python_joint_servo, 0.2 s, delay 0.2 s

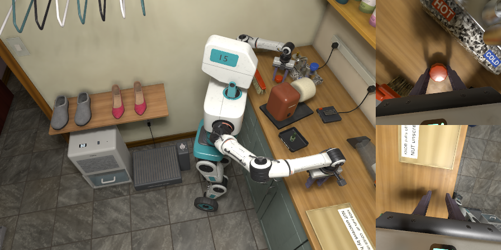R joints 129 45 -124 76 -63 92 -89, 520 -346 108, 0 0 -100, -92 -38 0, 47. L joints 137 88 -125 111 -84 100 -76, 356 454 22, 0 0 -100, 99 -16 0, 53. Torso joints 392. Base. Camera 104 -977 1310, -17 57 -80, 97 23 -5
right.servo_j([2.243, 0.787, -2.167, 1.329, -1.108, 1.602, -1.556])
right.gripper.move(0.047)
left.servo_j([2.392, 1.535, -2.190, 1.933, -1.469, 1.751, -1.329])
left.gripper.move(0.053)
torso.move(0.392)
base.move(0.000, 0.000, 0.000)

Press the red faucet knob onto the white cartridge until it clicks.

left.servo_j([2.398, 1.530, -2.178, 1.929, -1.461, 1.766, -1.328])
left.gripper.move(0.041)
